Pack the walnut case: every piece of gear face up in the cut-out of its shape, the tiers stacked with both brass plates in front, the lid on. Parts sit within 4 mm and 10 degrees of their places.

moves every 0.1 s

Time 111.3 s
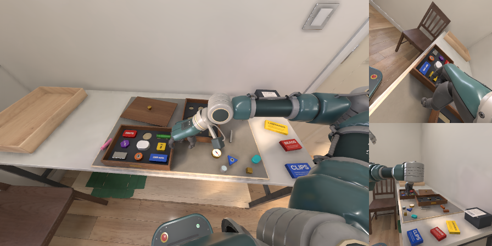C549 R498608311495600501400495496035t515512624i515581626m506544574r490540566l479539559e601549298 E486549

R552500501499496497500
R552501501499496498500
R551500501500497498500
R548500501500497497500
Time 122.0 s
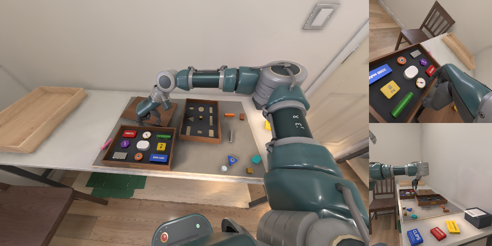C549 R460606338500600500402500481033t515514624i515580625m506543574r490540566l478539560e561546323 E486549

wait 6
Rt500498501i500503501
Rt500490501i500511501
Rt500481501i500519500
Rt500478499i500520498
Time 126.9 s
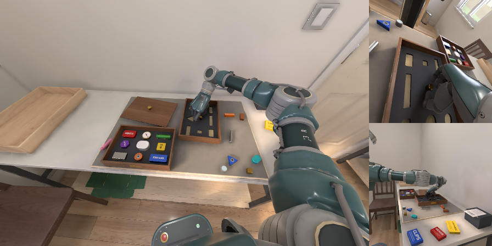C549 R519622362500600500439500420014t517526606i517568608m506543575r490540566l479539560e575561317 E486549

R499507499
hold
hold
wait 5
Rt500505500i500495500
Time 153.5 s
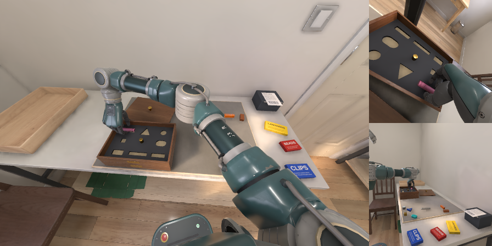C549 R432611337501597523490523403014t515527624i516568625m506543574r490540566l479539560e504559320 E486549

R500497499
R500491498i499505501e499493500
R500482498i499500501e499489500
R502474499i500495500
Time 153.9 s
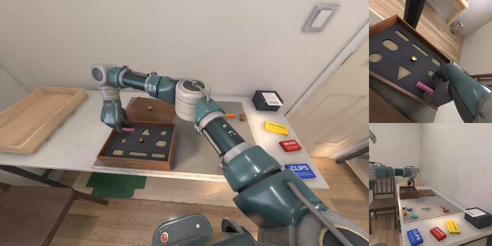C549 R432606337501597523491523403016t515527624i514573626m506543574r490540566l479539560e504557320 E486549

R508465499i500494499e508475502
R518461499499501500500t500497500i500498499e518472506
R535475499498502501500t500491500i500506500e537485513
R549495498497503501500t500486500i500513500e553501516
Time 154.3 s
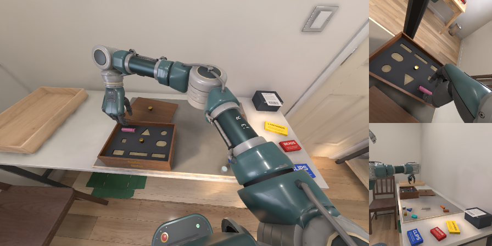C549 R442595337501598521489521403021t515522625i515572626m506543574r490540566l479539560e513548323 E486549

R556506499497503501500t500483500i500517500e561508513
R556508499496503500500t500482500i500518500e557510508
R556508498496503500500t500482500i500517500e555510504
R555508498497503500500e554510500
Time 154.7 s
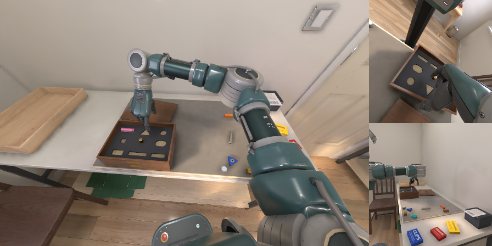C549 R466598337501599517484517403054t515500625i515595626m506543574r490540566l479539560e538551327 E486549

R555508498497503501500e553507496
R555508498497503500500
R555507499497503500500
R555507499496503500500
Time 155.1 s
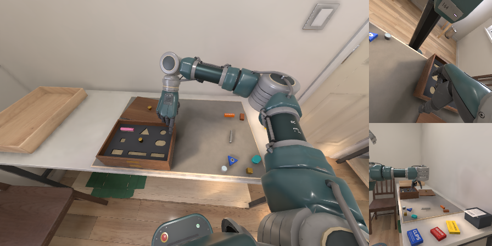C549 R489600336500599513480513403059t515496625i515598626m506543574r490540566l479539560e561554323 E486549

R555508499496503500500e546506483
R554508498497502500500e545503480
R554508498497502500500e542504478
R555508498497503500500e540506476
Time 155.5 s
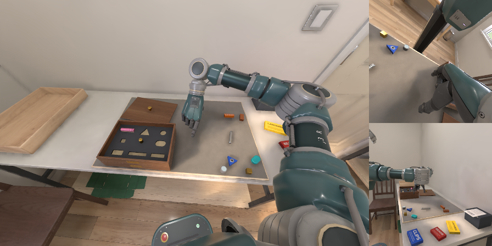C549 R513605336500600508476508403059t515496625i515598626m506543574r490540566l479539560e580557315 E486549

R555507499497503500500e537503475
R555507498497503500500e534502474
R555508498497503500500e531501474
R554508498497503500500
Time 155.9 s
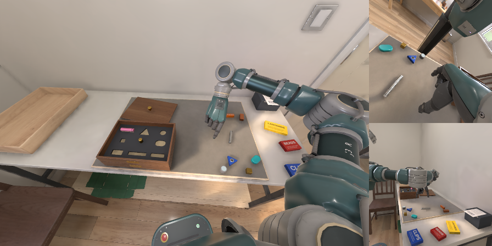C549 R533607336499600504472504404059t515496625i515598626m506543574r490540566l479539560e595557304 E486549

R551507499497503499500
R545505499498502499500
R532504499498501499500
R520502499499501500500
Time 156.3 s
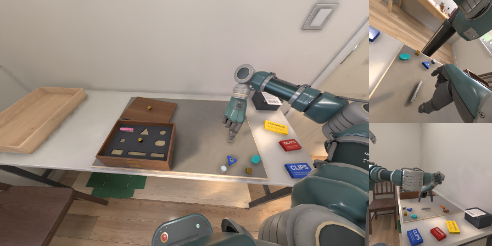C549 R553610335500600500469500405059t515496625i515598626m506543574r490540566l479539560e603558295 E486549

R509501499
hold
hold
hold
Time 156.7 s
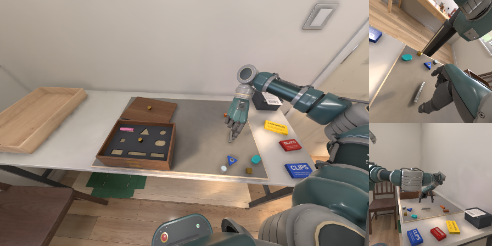C549 R555610335499600500469500405059t515496625i515598626m506543574r490540566l479539560e604558294 E486549

hold
hold
R498499499
hold
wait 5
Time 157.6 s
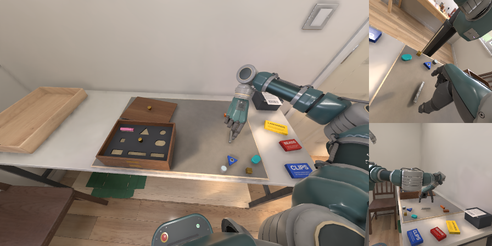C549 R554610335500600500469500405059t515496625i515598626m506543574r490540566l479539560e604558294 E486549

R499506499
R499513499
R499522499500500499500
R499527499t500502500i500498500
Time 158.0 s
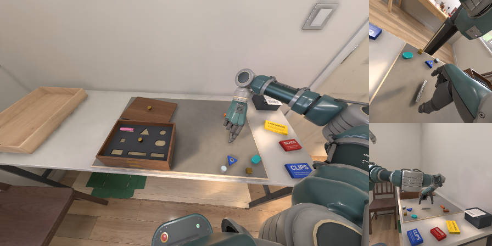C549 R554615336500600500468500405059t515496625i515598626m506543574r490540566l479539560e603559295 E486549

R499525498t500503501i500497501
R500518498t501509501i501492501m500500498r500500498l500500498e498502502
R500509499t501500500i501500500m500501500r499500500l501500500
R499502499t500505500i500495500m500500499r500500499l500500499
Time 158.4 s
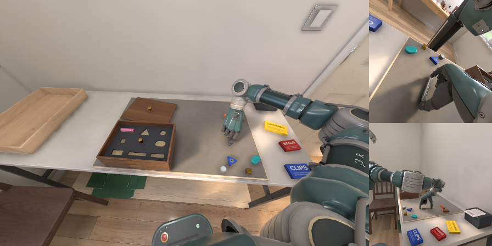C549 R554624335500600500469500405050t515502625i516592627m506543573r490540565l479539559e603562295 E486549

Rt500496499i500504499m500500501r500500501l500500501
Rt500501500i500499500
Rt500498499i500502499
Rt500505499i500495499
Rt500504500i500498500
Rt500508500i500493500m500500499r500500499l500500499
Rt500514500i500486500m500500497r500500497l501500497
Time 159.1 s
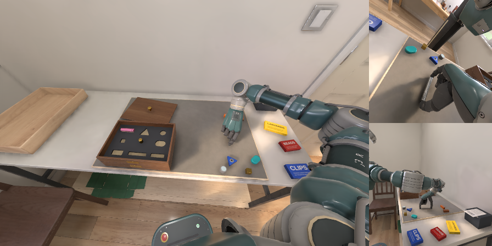C549 R554624335500600500469500405049t515503624i515591626m506543574r490540566l478539560e603562295 E486549

Rt501518500i501481500
Rm500500497r500500497
Rt501519499i501481499m500500497r500500497l501500498
Rm500500497l501500498
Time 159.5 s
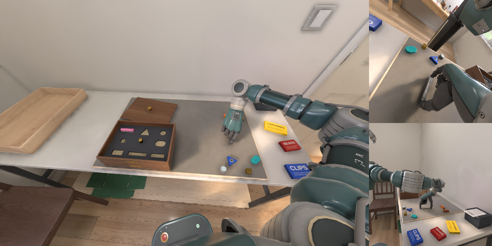C549 R554624335500600500469500405046t516505625i515589626m506543570r490540562l479539556e603562295 E486549

Rm500500497r500500497l500500498
Rt500519499m500500497r500500497l500500498
R499494499
R499486499m500500497r500501498l500501498
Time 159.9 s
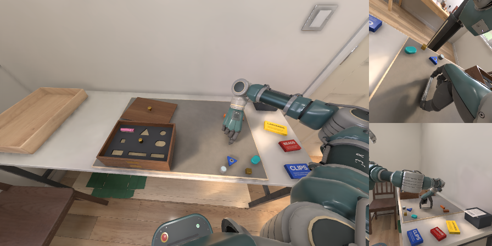C549 R554623335500600500469500405046t515505625i515588625m506543566r490540559l479539554e603562295 E486549

R499472499
R497461498500501500500
R488455495500504500500m500501498r500501499l500501499
R476457492500508500500
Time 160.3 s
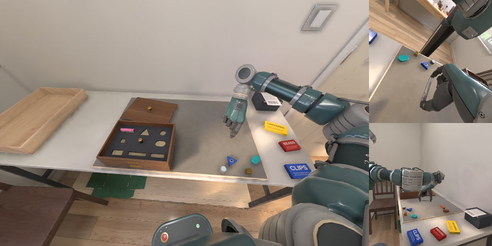C549 R552609335500600500466500406046t515505625i515588625m506544564r490541558l479541552e603558294 E486549

R461472489500514500500e497492505
R450488487500518500500m500501499r499501499l500501499
R446497485500520500500
R445500485500520500500
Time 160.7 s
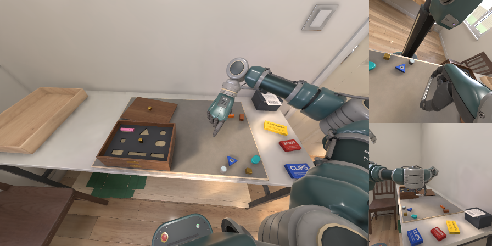C549 R531601329501600500442501418047t515505625i515588625m506545562r490542556l478542551e602556297 E486549

R445500484500520501500
R445500484500520501500e490499511
R445500485500520501500e487497513
R445501485500520501500e486497514
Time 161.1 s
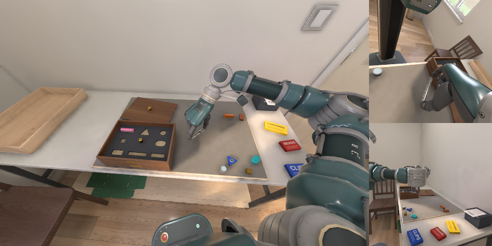C549 R508601323501600500421501438047t515505625i515588625m506545562r490542556l478542551e597556302 E486549

R445501485500520501500
R445501485501520501500
R444500484501520501500
R444500484501520501500
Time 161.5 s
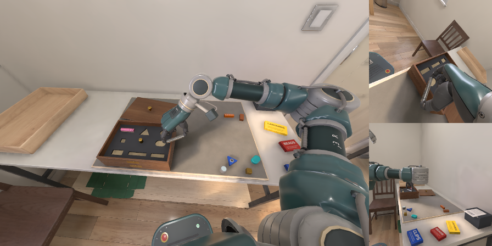C549 R486602317501600500407501463047t515505625i515588625m506545562r490542556l478542551e588555310 E486549

R444500485501520501500e465489522
R445501485500520501500
R445500485501520501500
R446501485501520500500
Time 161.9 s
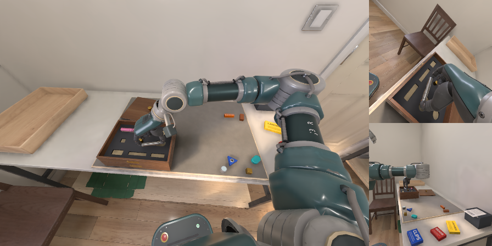C549 R463601311501600500400501491047t515505625i515588625m506545562r490542556l478542551e571550320 E486549

R453507486501517500500
R463515489501514501500
R478518493500508501500
R491516497500503501500
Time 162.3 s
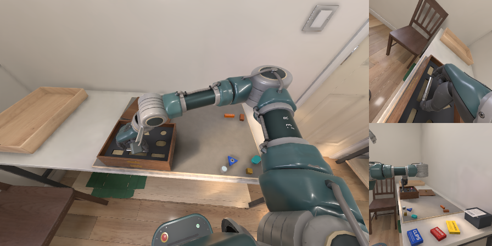C549 R451607307501600499400501507047t515505625i515588625m506545562r490542556l478542551e556550325 E486549

R498510499
hold
hold
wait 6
R499501499501501500500
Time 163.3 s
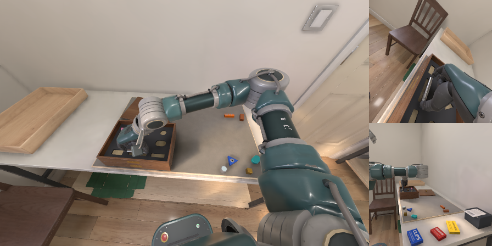C549 R450609307500600500400500508047t515505625i515588625m506545562r490542556l478542551e555552325 E486549

R498503498e497497500
R498505498e497498500
R499505499e499502500
R500505499
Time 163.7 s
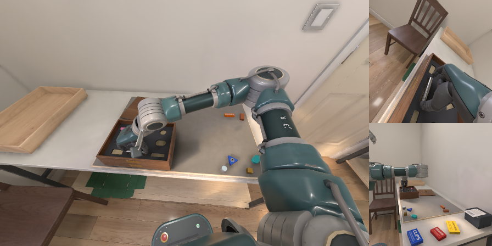C549 R450609307500600501400500508047t515505625i515588625m506545562r490542556l478542551e554551325 E486549

R499505499t500514500i501486500r500501500
R499504498t500505500i500495500
Rt500499500i500501500r500499500
Rt500499500i500501500r500499500
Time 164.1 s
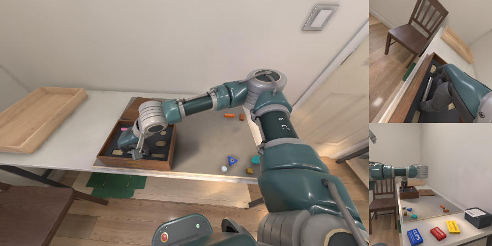C549 R450612307500600500400500508048t515504624i515589625m506545562r490542556l478542551e554553325 E486549

Rt500498500i500502500
Rt500498500i500502500
Rt500495500i500505500m500499502r500500501l500499501
Rm500499506r500498503
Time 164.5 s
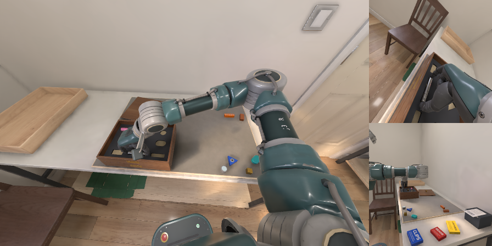C549 R450612307500600500400500508052t515502624i515592625m506545562r490542556l478542551e554553325 E486549

Rr500499506l501498505
Rm500500506l501499503
Rm500500506r500500503l501499506
Rr500500502
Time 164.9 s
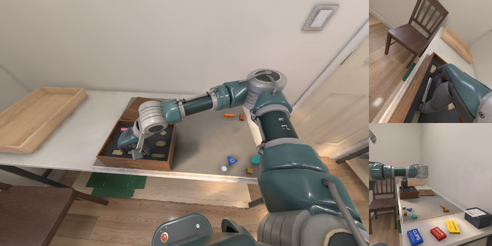C549 R450612307500600500400500508057t515498624i515595625m506544570r490540562l479540556e554553325 E486549

Rm500499504r500500502l500499504
Rr500500502
Rm500500501r500500502
R499499499r500500502
R499495499
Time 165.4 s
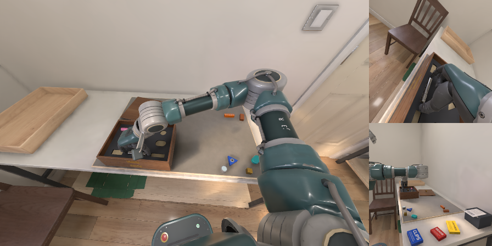C549 R450612307500600500400500508057t515498624i515595625m506543574r490540565l478539559e554552325 E486549

R499490499
R500482499
R501475498
R508466497500497500500
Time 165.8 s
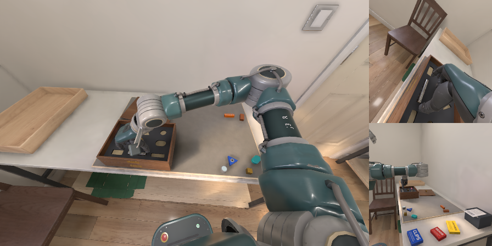C549 R450605307500600500400500509057t515498624i515595625m506544574r490540566l478539560e555549325 E486549

R518462496500494500500t500502500i500497500
R534477495500489500500t500508500i500492500
R547496493500485499500t500512500i500488500e548504484
R554508492499482499500t500511500i500488500e555511479
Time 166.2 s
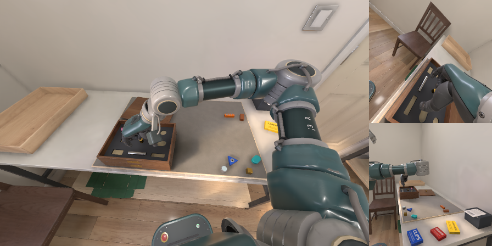C549 R464595305500600501400500494046t515504625i515588625m506544574r490540566l478539560e569545320 E486549

R555510491499482500500t500511500i500488500
R555511491500482500500t500510500i500490500
R554511491500482499500t500509500i500495500
R554511491500482499500t500499500
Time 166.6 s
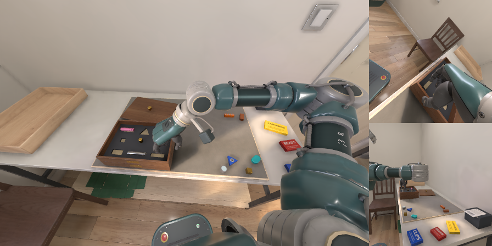C549 R484599302499600501404500471029t515516625i515576625m506544574r490540566l478539560e590552308 E486549

R555511491499482499500t501504499i501492499m500500499r500500499l501500499
R555511492499481499500t500502500i500498500m500499500r500500501l501500500e538506461
R555511492500481499500t500505499i500495499m500500499r500500499
R555511491500482499500t501511498i501491498m500500498r500500498l500501498
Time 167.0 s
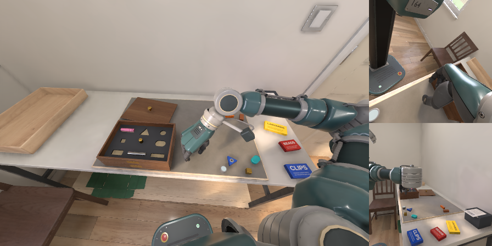C549 R509604299499600501417500445023t515520624i515572625m506543574r490540566l479539559e606556292 E486549

R555511491500482499500t500501500i500502500m500500501r500500501l500500501
R552510492499483499500r500500501l500500501
R546509493499485499500m500500502
R533507495500489499500
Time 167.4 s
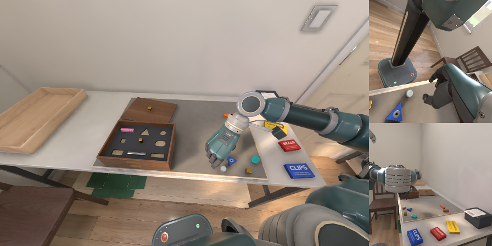C549 R531608296499600500432499427022t515521624i515573625m506543574r490540566l479539560e615556276 E486549

R521505496500493499500
R510503498
R503501499500499499500
hold
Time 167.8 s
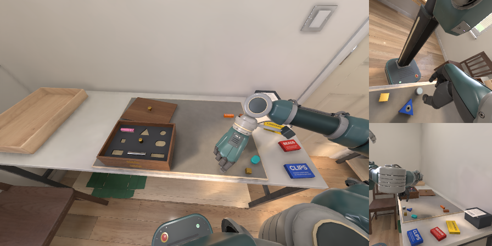C549 R537610295499600500437500422022t515521624i515573625m506543574r490540566l479539560e616556272 E486549

hold
hold
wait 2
R499506499
R499514498500499499500
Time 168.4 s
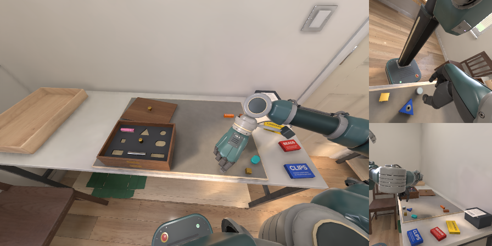C549 R537610296500600500437500422022t515521624i515573625m506543574r490540566l479539560e616556273 E486549

R499523498
R499528499t500501500i500498500
R500525499t500504500l500500499
R500518498t501509499i501492499m500500498r500500498l500500498
